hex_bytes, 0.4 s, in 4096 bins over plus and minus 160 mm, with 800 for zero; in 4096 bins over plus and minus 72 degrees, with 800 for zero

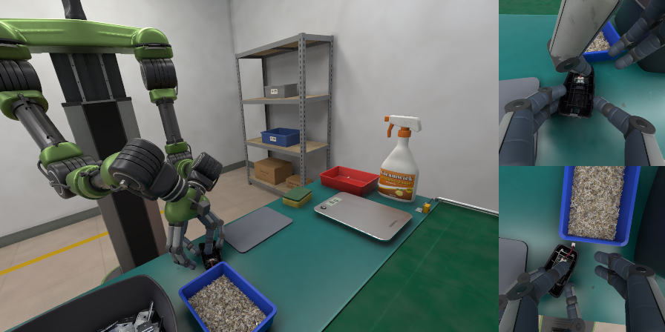R -145 337 399, 14 97 -20, -60 -8 -80, 36, tips 0 -27 146, 12 26 147, -12 26 147. L -144 366 457, 31 67 -68, -91 0 -42, 38, tips 0 22 143, 12 -31 147, -12 -35 147. Camera 390, -3 33 94, 100 9 0

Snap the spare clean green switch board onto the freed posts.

8038017FC82172E892B678008008008008008008008008007FF7FC7FF800800800D1F800800800800800800800800800
